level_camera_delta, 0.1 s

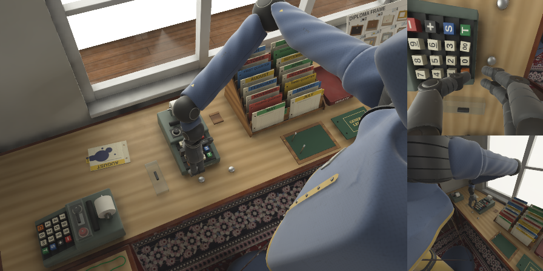R -4 1276 681, -1 100 2, 41 3 -91, 22, tips 0 -21 173, 15 23 178, -15 23 178. Base. Camera 1357, 3 84 54, 100 -3 0

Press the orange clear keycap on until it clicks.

R502491499497500499506t500494505i500500500m500500500 B500500500
